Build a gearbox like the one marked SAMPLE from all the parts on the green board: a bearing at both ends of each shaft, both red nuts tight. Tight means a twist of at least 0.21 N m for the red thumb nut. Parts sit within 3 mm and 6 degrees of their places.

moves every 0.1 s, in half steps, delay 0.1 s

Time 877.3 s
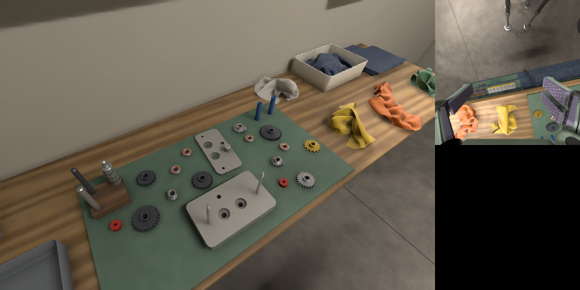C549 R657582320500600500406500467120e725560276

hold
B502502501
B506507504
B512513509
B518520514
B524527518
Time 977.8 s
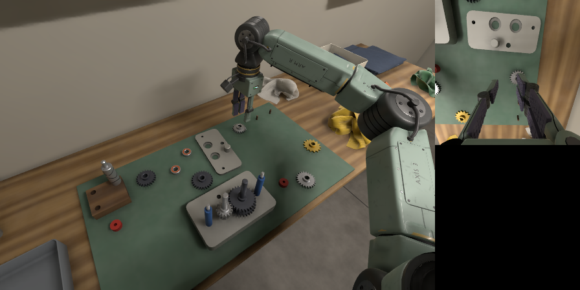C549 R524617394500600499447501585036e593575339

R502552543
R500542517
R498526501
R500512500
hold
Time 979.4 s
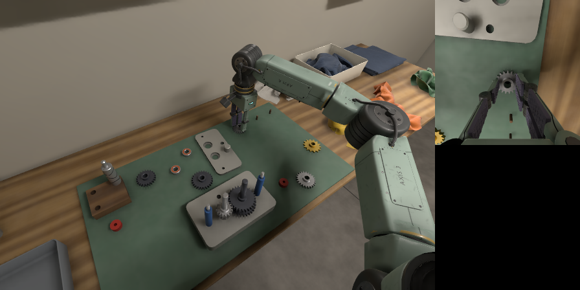C549 R523635399500600500446500584028e592584341

R500502500
R500500500500500500484
hold
hold
hold
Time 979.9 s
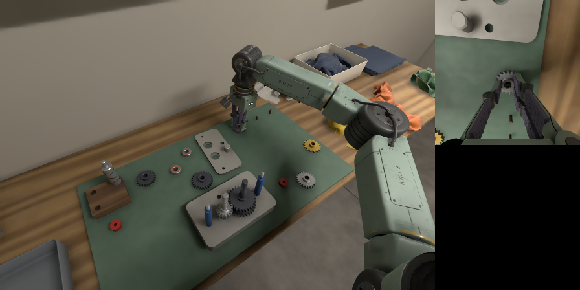C549 R524635399500600500446500584023e592584341

hold
hold
R499498498
R499488496
R497474490
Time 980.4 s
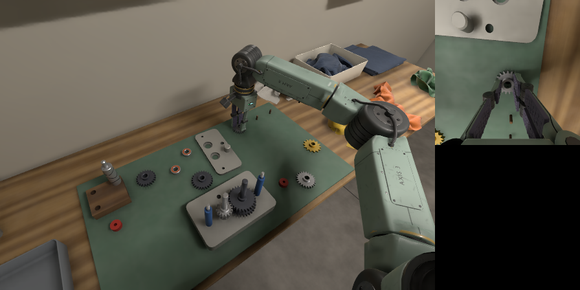C549 R523634398500600500446500584022e592584341

R493454468500502500500
R488442444
R485434422500504500500
R483438413498504501500
R481438407498506501500
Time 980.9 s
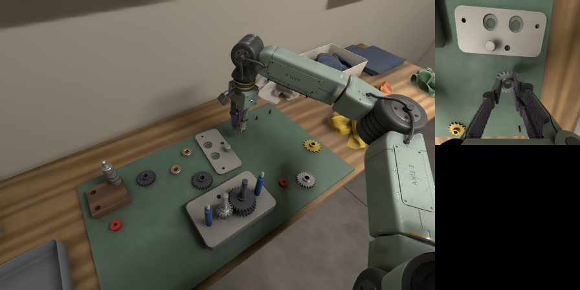C549 R521620383500600501449499586022e597576338

R481444407497506500500
R480446405497506500500
R479448404
R479450401498506501500
R479454401
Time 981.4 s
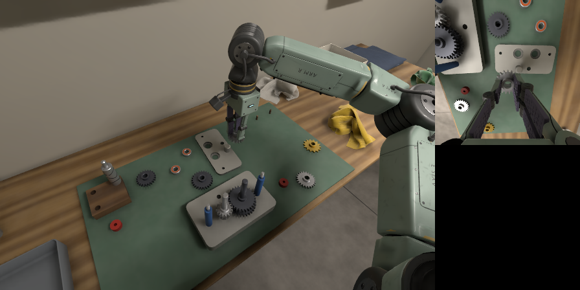C549 R516608361500600501452499588022e600569335

R478456399497506500500
R479456397499506498500
R477460395499506498500
R479464397498504501500
R477472395498506501500
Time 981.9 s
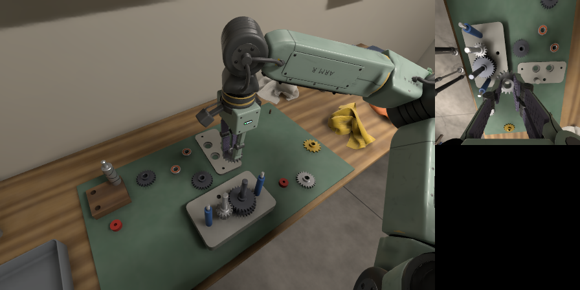C549 R511596332500600501457499590022e598558331

R479482397497508500500
R480502408
R485520429e477506512
R492534459e482536526
R495538486e491540524
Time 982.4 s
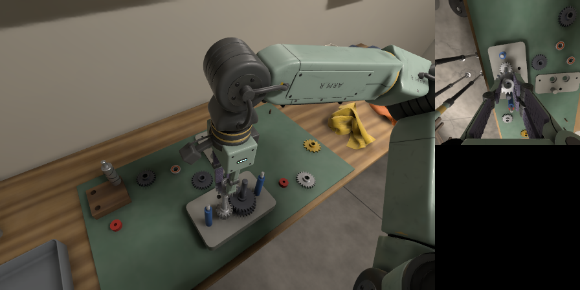C549 R507598312500600500460500592022e592556332

R497532500
R500522500
R500510500
hold
hold
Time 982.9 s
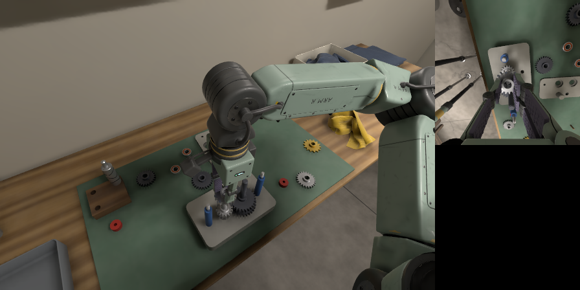C549 R507603312500600500460500592022e592560334

hold
R502512499
R500528500
R500550500
R500562500
R502552499
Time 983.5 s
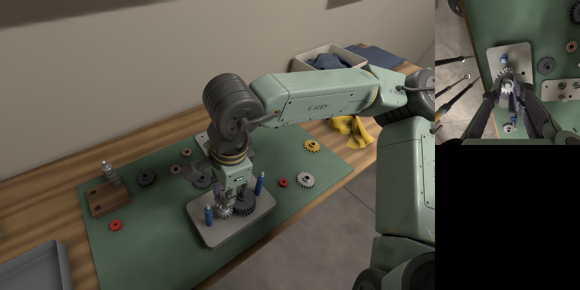C549 R507611312501600500460501592022e593563335

R500530500
R500512500501500502500
hold
hold
hold
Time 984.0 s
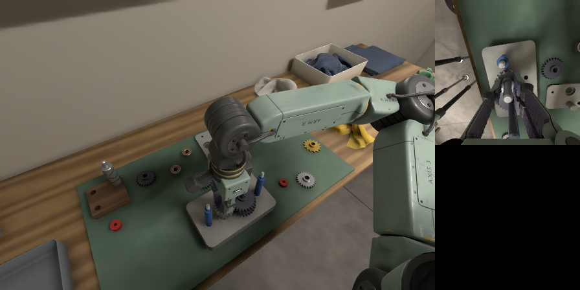C549 R507617312500600500460500592022e593565336

R500500500500500500515
R500500500500500500509
hold
hold
hold
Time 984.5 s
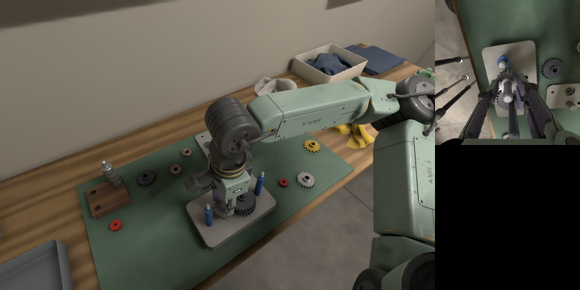C549 R507617312500600500460500592037e593565336

hold
hold
hold
hold
R500492500
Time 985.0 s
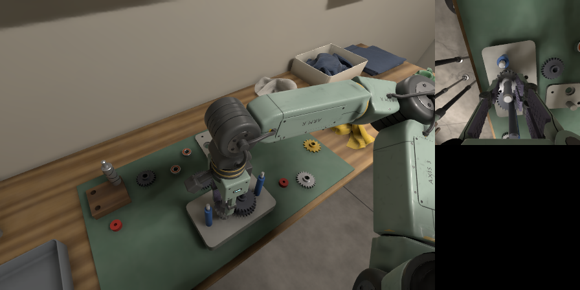C549 R507617312500600500460500592031e593565336

R500478500
R500454500
R498434501
R494428509500498500500
R488442521500496500505
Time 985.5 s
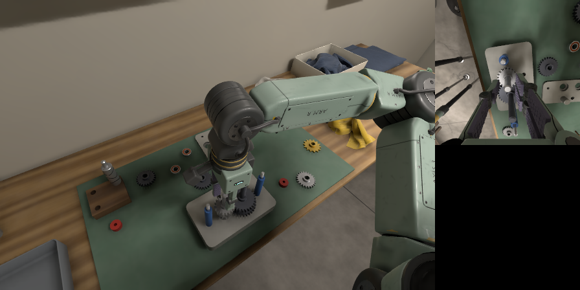C549 R506606312500600500460500592032e593560334

R478468544499494498500
R469496563499492498500
R461524576500490500500
R459544580501490502500
R460560577503490500500
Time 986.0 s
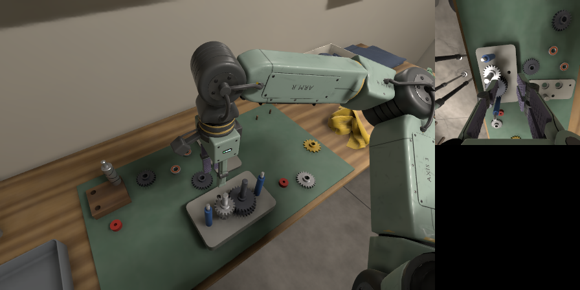C549 R499603326500600499454501589037e586564337

R463570572502490499500
R468576558503490500500
R474576546501490502500
R487562527
R497544510
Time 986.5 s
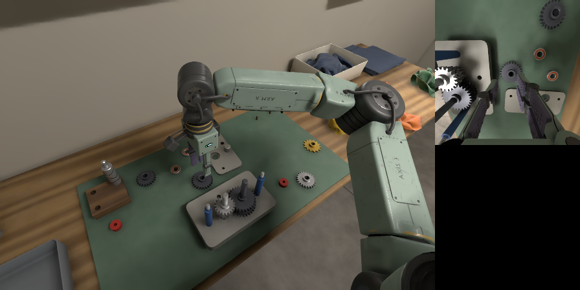C549 R491621341501600499447501584037e580574342

R500526500
R499512498
hold
hold
hold
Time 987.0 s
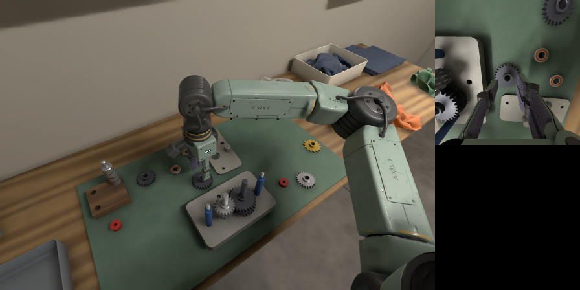C549 R491626342500600500446500584037e580575342

R500508500
R499516498
R499530498
R500536500
R500534500
R500522500500500500492
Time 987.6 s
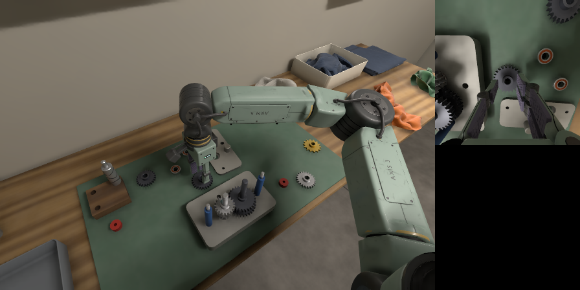C549 R491632342500600500446500584037e581579343

R500514500
R500508500
hold
hold
R500500500500500500484
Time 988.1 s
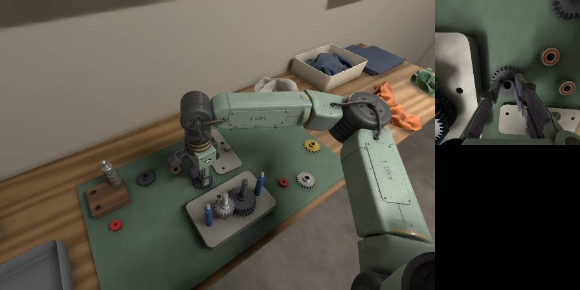C549 R490635341500600500446500584028e581580343

hold
hold
hold
hold
hold
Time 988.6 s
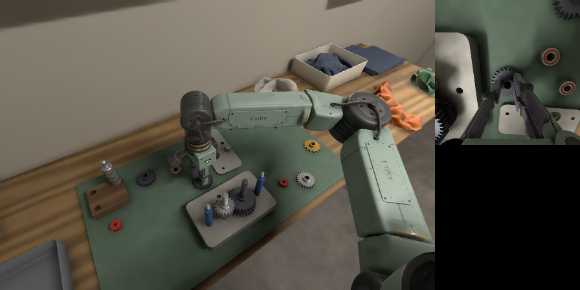C549 R490635341500600500446500584023e581580343

R500498500
R500488500
R500472500
R503444498501502502500
R508422494500504500500
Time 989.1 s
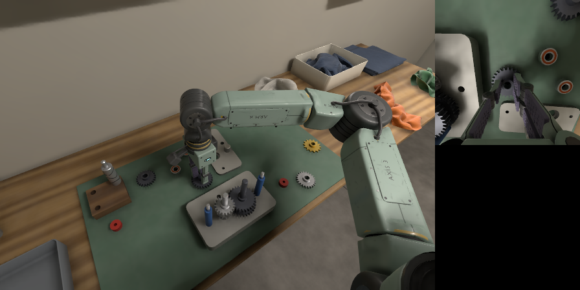C549 R491631341500600500446500584023e581577342

R516408488500506500500
R523402481500506500500
R534406472500506500500
R543412464499506498500
R554422455499506498500
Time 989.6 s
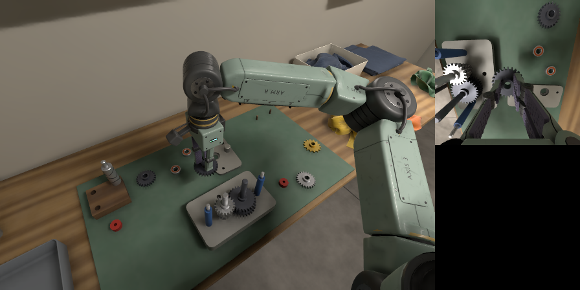C549 R497608337499600500451500587023e586565338

R562432447499506498500
R571450441500506500500
R571468441499506498500
R562488449499504498500
R547506463
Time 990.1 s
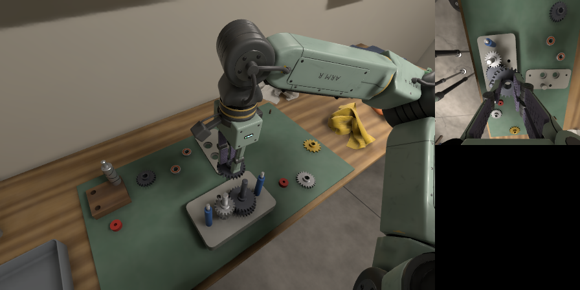C549 R512595324499600501455499589023e598560332

R529520479
R510526493
R500524500
R500518500
hold
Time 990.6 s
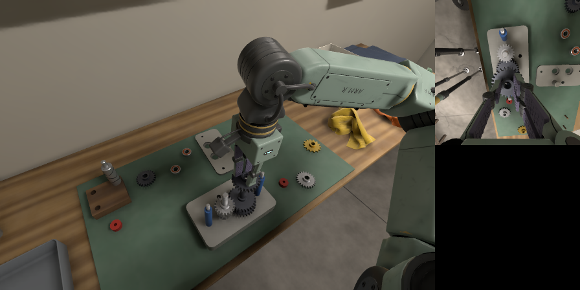C549 R518599319500600500456500590023e604563331

R500502500
hold
hold
R500512500
R499530498
R499552498
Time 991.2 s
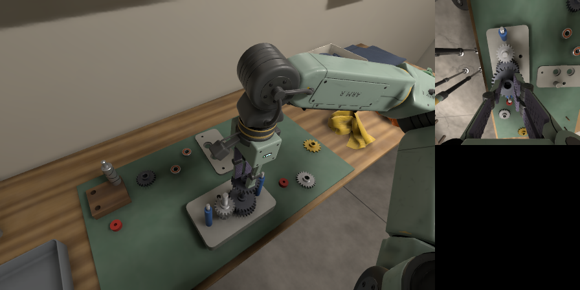C549 R518602319500600500456500590023e605564331

R500562500
R500554500
R500538500
R500524500
R500518500
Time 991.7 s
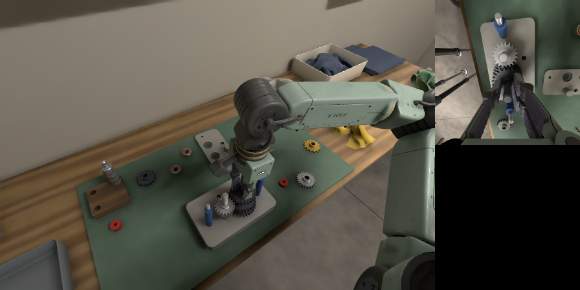C549 R518615319500600500456500590022e606570333

R500508500
hold
hold
R500500500500500500515
R500500500500500500508
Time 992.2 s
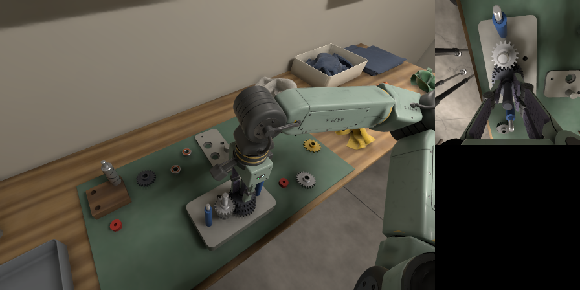C549 R518617319500600500456500590024e606571333

hold
hold
R500498500
R500490500
R500478500
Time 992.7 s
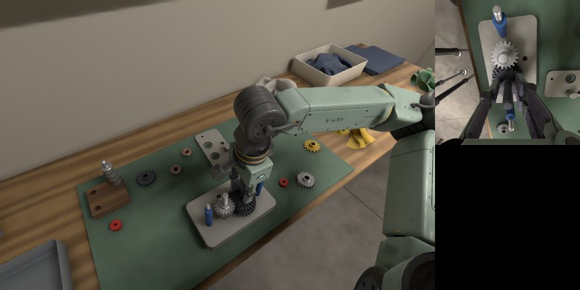C549 R518616319500600500456500590031e606570333

R500454500
R500432500
R507426502
R516432505500500500505
R542454516500498500500
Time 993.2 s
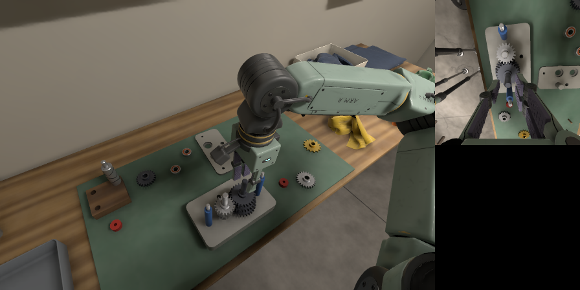C549 R519602319500600500456500590031e605565331

R567476527e561502465
R587500538499496498500e585504447
R596516539499494498500e594498428
R594528537500494500500e589502422
R594534537502494499500e580510424
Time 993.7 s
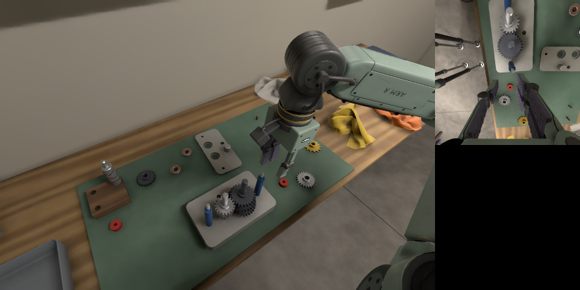C549 R538600327500600500452500588036e622565320

R593542538e570512426
R590546538499494498500e561516431
R586552536500492500500e554528438
R582556534500492500500e545520437
R574562530e537520446
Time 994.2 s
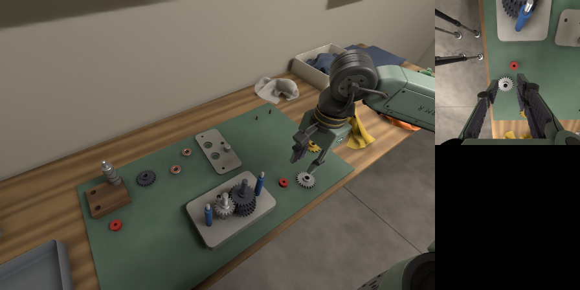C549 R564613338499600499447500585036e643571299

R562564524e529526459
R532554513e519530481
R512542506502500499500e508520494
R500524500e503512500
R500510500
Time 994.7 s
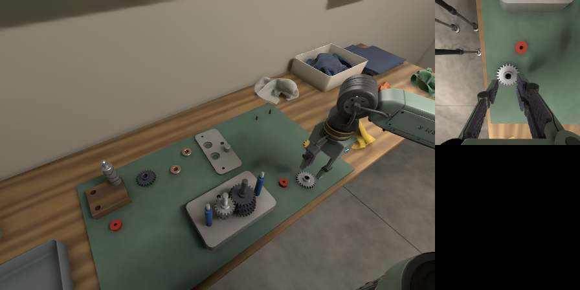C549 R572626342500600500446500584036e647576293

hold
hold
hold
R496506498
R494516499
R496528501
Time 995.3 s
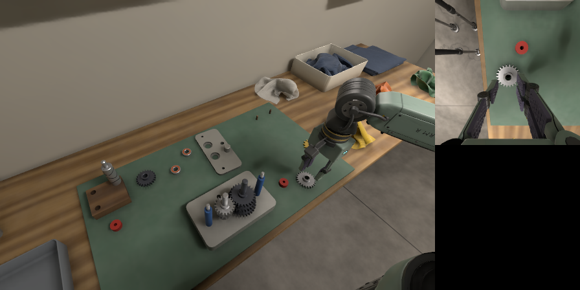C549 R571628342500600500446500584036e647577294

R499536498
R499534498
R500524500500500500492
R500512500
R500506500
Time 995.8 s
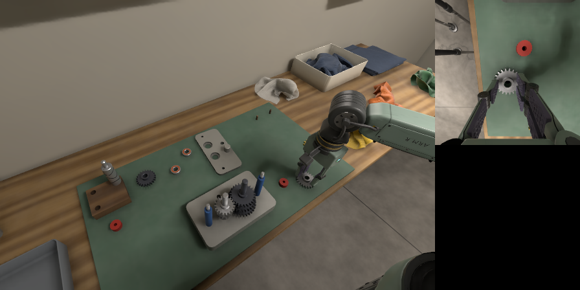C549 R571635341500600500446500584030e648580294

R500502500
R500502500
R500500500500500500484
R500500500
hold
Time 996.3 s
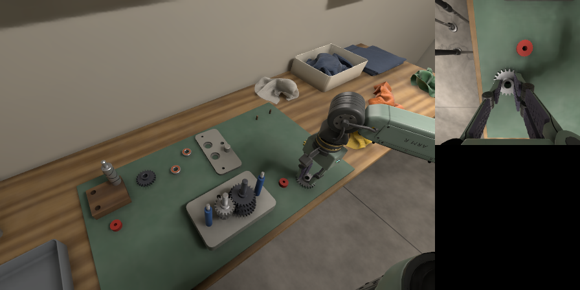C549 R571635342500600500446500584023e648581294

hold
hold
hold
R500498500
R500486500
